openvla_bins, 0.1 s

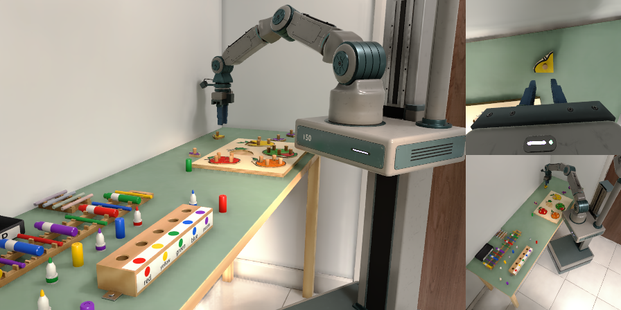R -42 -136 1799, 0 97 23, 40 -21 89, 30. Base. Camera 369, 1 -97 -24

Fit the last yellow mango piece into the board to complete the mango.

124 131 132 128 128 128 70 128 128 128
